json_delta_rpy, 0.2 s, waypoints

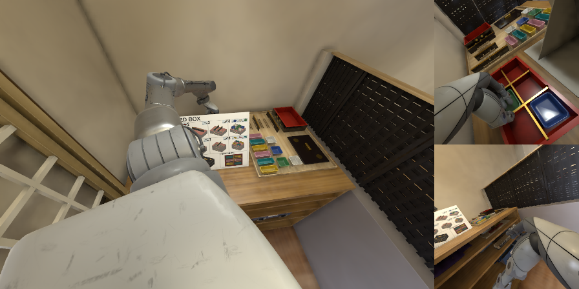R 138 -165 56, 0 85 -52, 99 8 14, 104, tips 9 -10 133, 25 112 135, 6 113 135, -11 113 131. L 377 790 60, -26 0 -97, -91 33 25, 14, tips 16 -35 134, 26 -65 135, 7 -65 135, -11 -43 71. Base. Head 64 48. Camera 85 74 695, 29 60 -75, 90 -43 0

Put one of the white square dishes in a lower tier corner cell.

{"right": {"position": {"x": 0.8, "y": -0.3, "z": -0.2}, "rotation": {"roll": 0.2, "pitch": 0.4, "yaw": 0.4}, "thumb": {"thumb_x": 0.0, "thumb_y": 0.1, "thumb_z": 0.0}, "index": {"index_x": 0.1, "index_y": -0.1, "index_z": 0.0}, "middle": {"middle_x": 0.1, "middle_y": 0.0, "middle_z": 0.0}, "ring": {"ring_x": 0.0, "ring_y": -0.1, "ring_z": 0.0}}, "left": {"position": {"x": 9.0, "y": -4.3, "z": 100.0}, "rotation": {"roll": -0.1, "pitch": 0.0, "yaw": 0.0}, "thumb": {"thumb_x": -0.1, "thumb_y": -0.2, "thumb_z": -0.1}, "index": {"index_x": 0.0, "index_y": -0.1, "index_z": 0.0}, "middle": {"middle_x": 0.0, "middle_y": 0.1, "middle_z": 0.0}, "ring": {"ring_x": 0.0, "ring_y": 0.0, "ring_z": -0.6}}, "base": {"forward": -0.2, "left": 0.2, "turn_left": 0.0}, "head": {"pan": -0.4, "tilt": -0.1}}
